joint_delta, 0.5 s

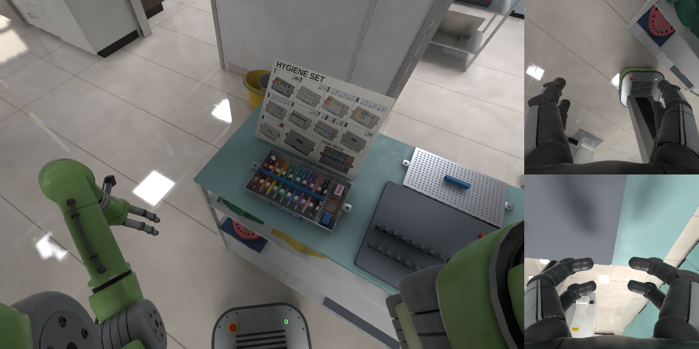R joints 89 17 23 68 105 150 143, 35 -654 939, -21 11 -97, -47 -88 0, 44, tips 19 -30 131, 18 30 131, -18 30 130, -18 -30 130. L joints 25 -33 70 78 65 -154 131, 380 334 988, 0 0 -100, 0 -100 0, 126, tips 18 74 147, 18 -74 147, -18 -74 147, -18 74 147. Torso joints 810. Base. Head -6 57. Camera 98 -8 1643, 54 -5 -84, -10 -100 0

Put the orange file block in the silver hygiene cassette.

R499492507504494507494501t500500500i500500500m500500500r500500500 L503506496497500501496500 B455406628
